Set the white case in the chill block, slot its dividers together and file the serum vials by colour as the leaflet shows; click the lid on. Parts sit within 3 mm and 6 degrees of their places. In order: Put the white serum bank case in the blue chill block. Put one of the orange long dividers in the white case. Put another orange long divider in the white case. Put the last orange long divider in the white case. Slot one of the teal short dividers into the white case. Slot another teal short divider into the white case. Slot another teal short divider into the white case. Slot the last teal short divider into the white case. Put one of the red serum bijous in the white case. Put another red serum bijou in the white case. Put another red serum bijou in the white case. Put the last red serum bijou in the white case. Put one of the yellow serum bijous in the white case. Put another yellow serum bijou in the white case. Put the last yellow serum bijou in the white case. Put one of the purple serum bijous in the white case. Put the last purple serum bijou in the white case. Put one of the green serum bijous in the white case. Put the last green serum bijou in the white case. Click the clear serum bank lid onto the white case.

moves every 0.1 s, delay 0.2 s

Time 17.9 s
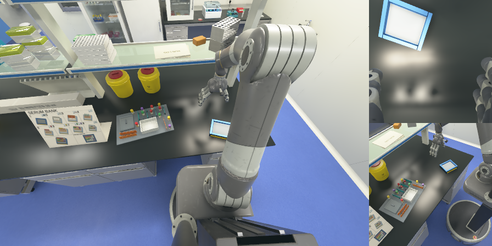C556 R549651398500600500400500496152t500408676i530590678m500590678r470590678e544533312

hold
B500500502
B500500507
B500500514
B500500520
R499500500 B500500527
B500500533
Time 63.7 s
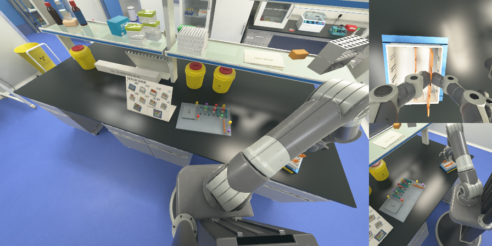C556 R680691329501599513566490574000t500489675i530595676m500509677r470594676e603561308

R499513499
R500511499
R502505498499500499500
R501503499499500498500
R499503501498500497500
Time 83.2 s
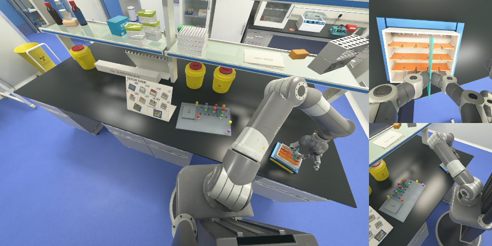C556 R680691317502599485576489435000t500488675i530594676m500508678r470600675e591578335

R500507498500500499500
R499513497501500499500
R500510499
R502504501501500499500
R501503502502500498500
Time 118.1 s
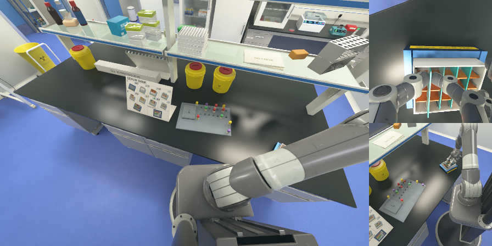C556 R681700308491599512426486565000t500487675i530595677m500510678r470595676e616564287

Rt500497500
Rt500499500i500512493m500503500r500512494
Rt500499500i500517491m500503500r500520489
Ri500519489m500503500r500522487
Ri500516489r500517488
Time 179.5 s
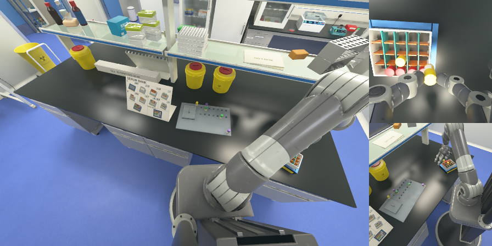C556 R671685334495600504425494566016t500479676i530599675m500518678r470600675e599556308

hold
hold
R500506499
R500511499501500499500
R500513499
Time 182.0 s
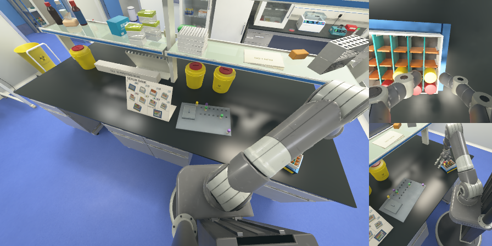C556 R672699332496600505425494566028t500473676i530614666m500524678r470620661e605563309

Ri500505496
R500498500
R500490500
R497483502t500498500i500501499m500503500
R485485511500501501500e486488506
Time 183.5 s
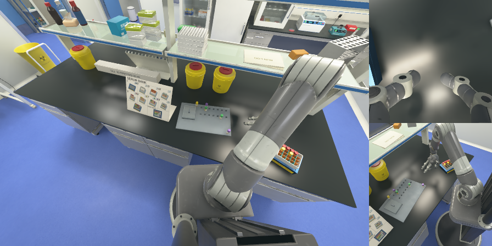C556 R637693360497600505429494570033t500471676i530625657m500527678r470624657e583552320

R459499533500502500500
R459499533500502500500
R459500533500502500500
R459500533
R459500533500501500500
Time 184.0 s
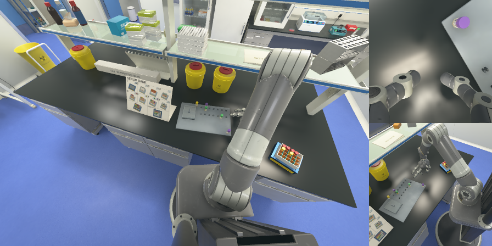C556 R612692381497600505432494573033t500471676i530625657m500527678r470624657e565552330

R460500533500502501500
R459500533500502501500
R459500532500502500500e473507513
R459500533501502500500e472508513
R459500533500502500500
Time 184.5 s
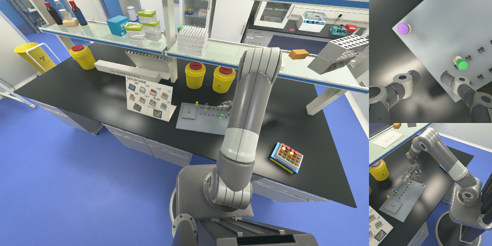C556 R589693399496600504435494576033t500471676i530625657m500527678r470624657e551555337

R460500532500502500500
R460500532
R459500533501501500500
R459500533500502500500
R459500533500502500500
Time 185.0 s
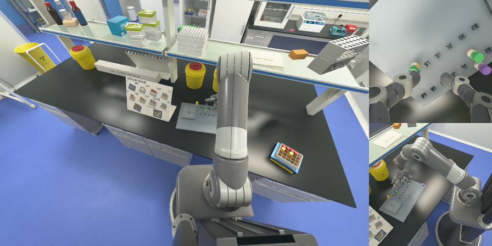C556 R568693416497600505438494578033t500471676i530625657m500527678r470624657e540560342

R459500532501502501500
R460500532501502501500
R462501531
R463502530501501500500
R465503528501502500500
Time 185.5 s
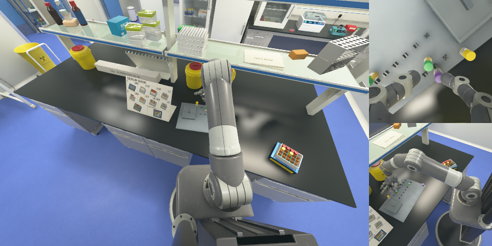C556 R546693434496600504441494580033t500471676i530625657m500527678r470624657e529570349

R469504525
R478507517
R488510510501501501500
hold
R499502501500500500500
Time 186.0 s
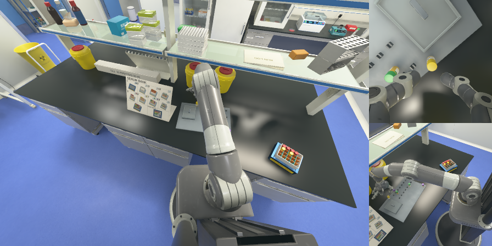C556 R530696446497600505443494582033t500471676i530625657m500527678r470624657e522584354

hold
R500500500
hold
hold
R501500500
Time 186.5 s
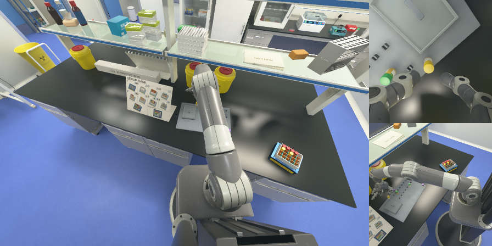C556 R529697447497600505443494582033t500471676i530625657m500527678r470624657e522586355

hold
R501500500
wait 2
R500506500e497505501
R500513501
R500519501
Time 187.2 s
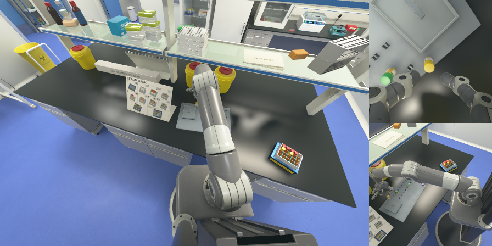C556 R530698447497600505443494582033t500471676i530625657m500527678r470624657e522587355

R500520500t500504500m500496500
R500518499t500507500m500493500
R500513500t500503499i500498502m500495499r500499501
R500507500t500503500i500499500m500497500r500501500
Rt500505500m500495500
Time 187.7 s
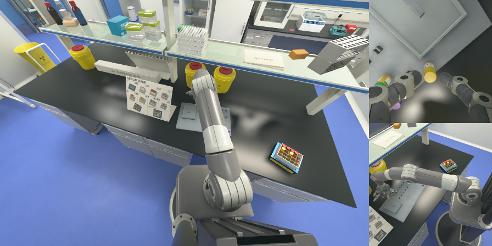C556 R530707447497600505443494582023t500475676i530625657m500522678r470624657e522593357

R500500500t500504500
Rt500505500i500503497
R500498500t500502499m500496498r500498501
R500490500t500505498i500502498m500490496r500496504
R500481500t500508497i500497502m500485494r500493506
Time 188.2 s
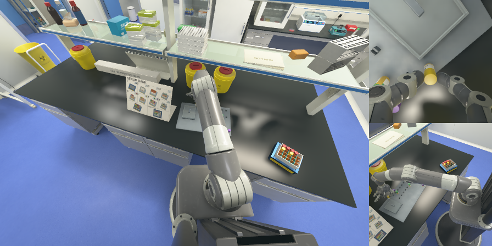C556 R529708447497600505443494582018t500478676i530619662m500520679r470625657e522593357

R500470500i500494505r500492506
R502462499t500510497i500494505m500486495r500492506
R509461493500501500500i500496503r500492506
R517465486500502500500i500496502r500492505
R526473479500503500500i500497502r500492505
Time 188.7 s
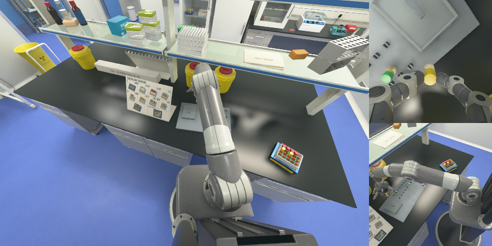C556 R531691446497600505443494582016t500479676i530611668m500518678r470614665e522581353

R534483473499503500500i500498501r500492505e507470485
R538491469499504500500i500495503r500492505
R539496469499504500500i500496503r500492505
R541498468499504500500i500496503r500492504
R541499468499504500500
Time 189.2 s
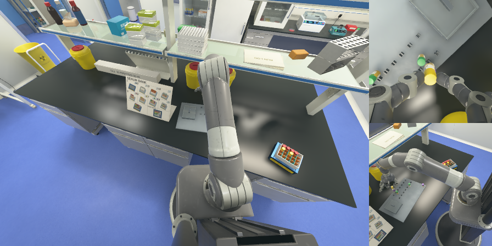C556 R547682433497600506448493585016t500479676i530606671m500518678r470603672e526567346

R540500467499505500500i500502498
R540500467500505500500r500497501
R541500467500504500500
R541500467499504500500
R540500467499505500500e514491492
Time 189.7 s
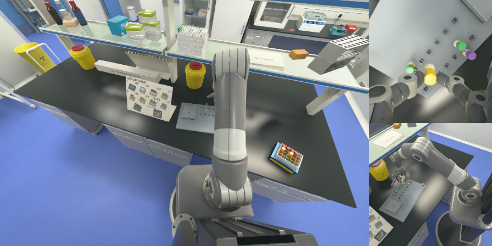C556 R572682413497600507456493590016t500479676i530602674m500518678r470595676e538554338

R540500468499504499500
R540500467499504499500
R541499467500504500500
R541500467500504500500
R541500467499505500500
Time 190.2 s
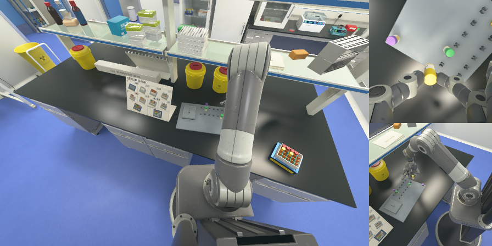C556 R595682395498600506464493593016t500479676i530602674m500518678r470595676e548549332

R540500468499505500500
R540500467499504500500
R541500467500504499500
R541500467500505499500
R540499468500505500500e520502493
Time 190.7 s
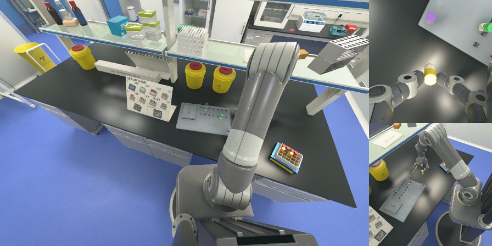C556 R617682376498600506472494596016t500479676i530601674m500518678r470595676e560547327

R541499467500504500500e521503494
R541500467500504500500
R540500467500504500500
R540500467499504500500
R541500468500505499500
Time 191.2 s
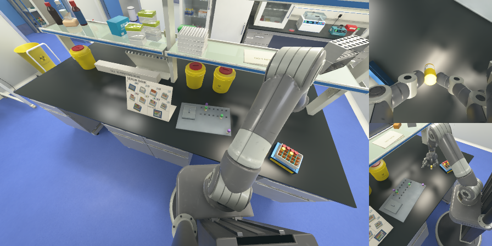C556 R640682358499600506480494598016t500479676i530601674m500518678r470595676e573548323

R540500468500505499500
R540500467500504500500
R539501468500504500500
R537501470500504499500
R534503472500504499500
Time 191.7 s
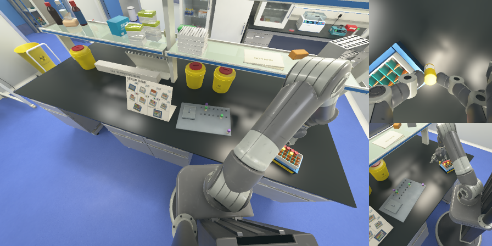C556 R663682340499600506488494599016t500479676i530601674m500518678r470595676e587553317

R531504475500503500500e520514495
R523507482500502500500
R514508489500502499500
R506505495
hold
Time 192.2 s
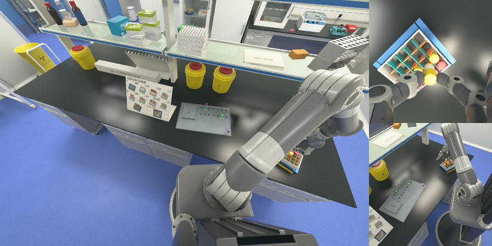C556 R677685328499600506494494600016t500479676i530601674m500518678r470595676e597559314

hold
hold
hold
hold
R498500500
hold
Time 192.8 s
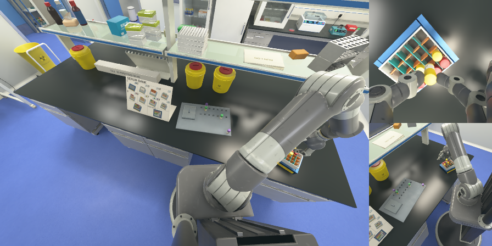C556 R678686328500600506494494600016t500479676i530601674m500518678r470595676e597559314

hold
hold
R500505500
R499511500499500499500
R500513499
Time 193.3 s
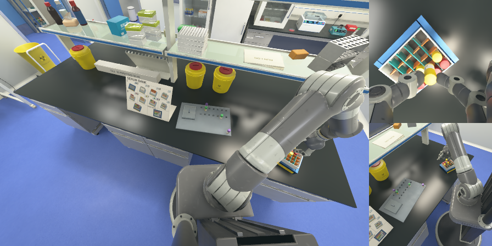C556 R677686328500600506494494600016t500479676i530601674m500518678r470595676e597559314

R500512500
R500511499
R500511500
R500511501
R500510501t500507497i500505497m500490496
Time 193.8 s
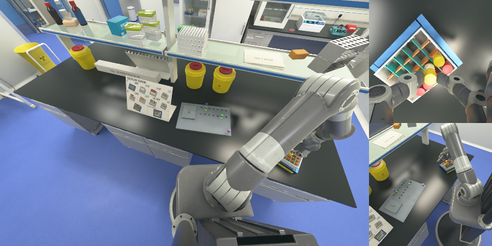C556 R677692328501600505494495600016t500479676i530601674m500518678r470595676e599562316

R500506500t500502499i500502499m500496499
Rt500499500i500501500m500501500
Rt500498500i500499500m500502500
Rt500497500m500503500
Rt500496500i500498501m500504500
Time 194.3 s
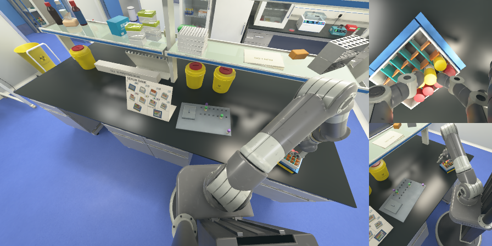C556 R677696328501600505494495600018t500478676i530603674m500519678r470595676e601564316

Rt500496500i500501500r500506497
Ri500512492m500503500r500516492
Ri500514491r500517491
Ri500517487r500516490
Rr500514489
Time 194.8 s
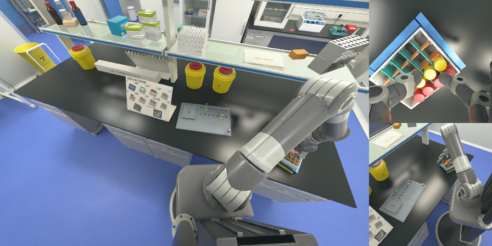C556 R677696328501600505494495600028t500473676i530606671m500524678r470604672e601564316

Ri500508494r500512490
Ri500505496r500509493
Ri500505496
Ri500505495r500502498
R500499500i500505496
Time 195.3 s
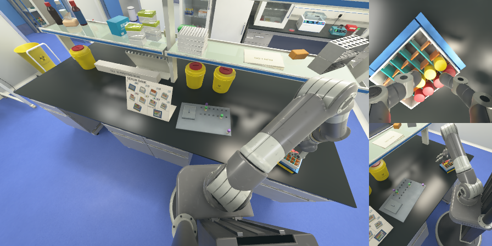C556 R677696328501600505494495600029t500473676i530620662m500525678r470624658e601564316

R499491500
R497483501t500498500i500505496m500502500
R483487508500501500500r500501500
R468495516500502501500i500502498
R460499522500503501500
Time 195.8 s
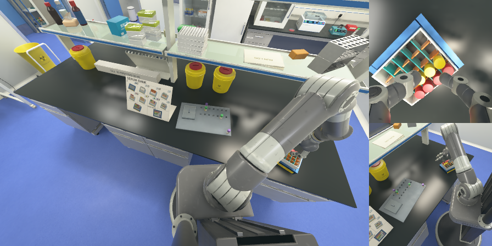C556 R676692328501600505494495600030t500472676i530624658m500526678r470624657e597560316

R457500523500503500500e471487514
R455500522500504500500
R454500523500504501500
R454500523500503501500
R455500524500503501500
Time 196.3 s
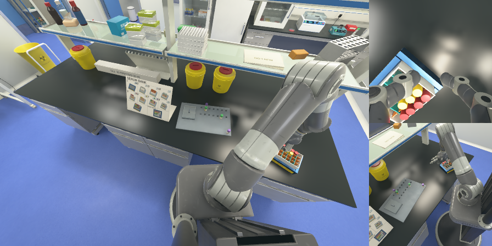C556 R655691339501600506500494600032t500471676i530625657m500527678r470625657e584554321

R454500524500504501500
R454500524499503500500
R454500524500503500500
R454500524500504501500e468495507
R455500523500504501500e468497508
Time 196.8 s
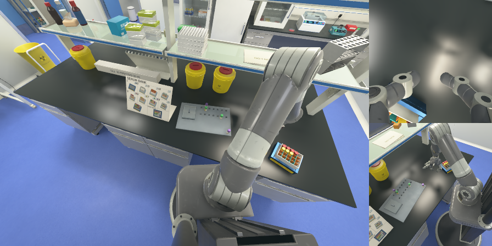C556 R630692352501600505506494600032t500471676i530625657m500527678r470625657e568548325

R455500523500503501500
R456501522500503500500
R458502521500503500500
R461504520500503501500
R466507517500502501500
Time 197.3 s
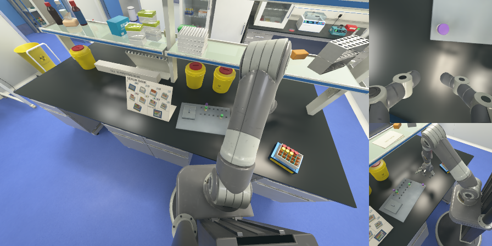C556 R604692365501600506514494599032t500471676i530625657m500527678r470625657e551546328

R477510512
R487511507501501500500
R495508503
hold
hold
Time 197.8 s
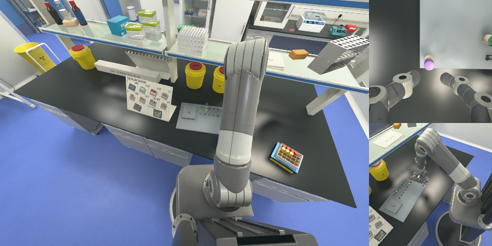C556 R588696373501600506518494598032t500471676i530625657m500527678r470625657e542548332

hold
hold
R500506500
R500513500
R500519500
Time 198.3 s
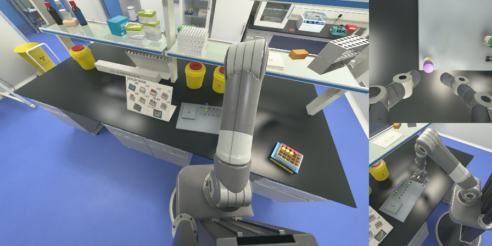C556 R589698373501600506518494598032t500471676i530625657m500527678r470625657e543549333

R500520500t500504500m500496500e505513511
R500517499t500510500m500495500
R500513500t500505500m500495500
R500507500t500505500m500495500
Rt500504500m500495500
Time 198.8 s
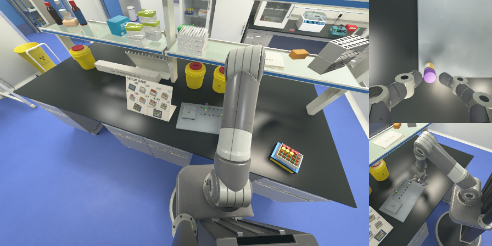C556 R589706373501600506518494598024t500476676i530625657m500523678r470625657e545554337

Rt500501500m500499500
R500500500t500504499i500498502m500494498r500499501
Rt500507497i500493506m500489495r500495504
Rt500509496m500485494r500491508
R501500500i500493506m500487495
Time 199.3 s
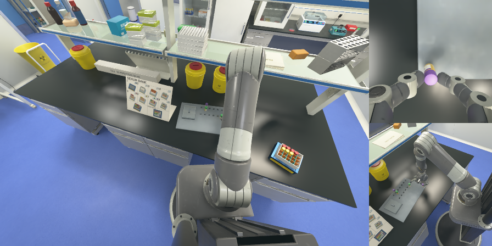C556 R588708373501600506518494598018t500479676i530623659m500520678r470623658e546555338

Rt500510496i500492506m500486495r500492506
Rt500509497i500492506r500492506
Ri500492506r500492506
R500500500i500492505r500492505
Rr500496503
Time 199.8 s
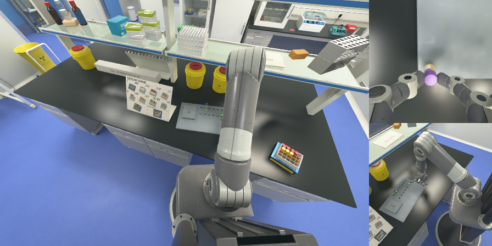C556 R589708373501600506518494598016t500479675i530611668m500519677r470611668e546555338

R500495500i500497502
R500485500i500496502r500498501
R502473499i500496502r500500499
R505463497500501500500i500498501
R512461492499502500500i500497501
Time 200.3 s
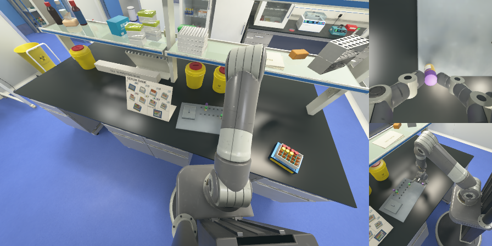C556 R589703373501600506518494598016t500479675i530604672m500519677r470605672e545553336

R521464486499503500500
R530471481499505501500
R538479476500506501500i500496502
R542488474500507500500i500495502e517496494
R544494472499507500500e519501499
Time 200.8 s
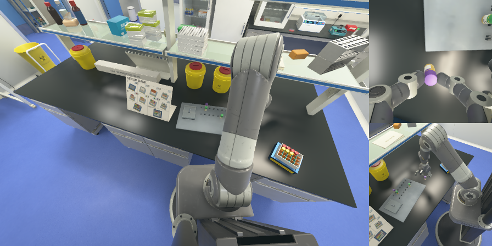C556 R602684365501600507525493597016t500479675i530599674m500519677r470602674e546541324

R544498472499507500500e524504500
R546500470499507500500e526505500
R546500470500507500500e527506500
R545500471500507499500
R545500471500508499500
